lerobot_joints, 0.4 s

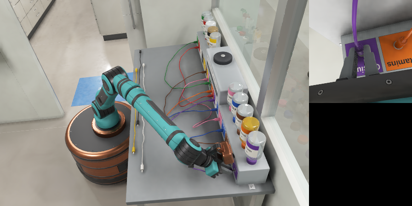R joints 47 35 63 45 59 -71, 857 -659 59, 72 11 -68, -15 99 0, 13. Camera 733 -1285 1031, -16 72 -68, 99 12 -11
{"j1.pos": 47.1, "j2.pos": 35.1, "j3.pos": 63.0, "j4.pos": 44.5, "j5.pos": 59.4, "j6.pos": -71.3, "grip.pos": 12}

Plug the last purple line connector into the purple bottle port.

{"j1.pos": 46.2, "j2.pos": 36.3, "j3.pos": 61.0, "j4.pos": 43.9, "j5.pos": 59.3, "j6.pos": -70.0, "grip.pos": 0}
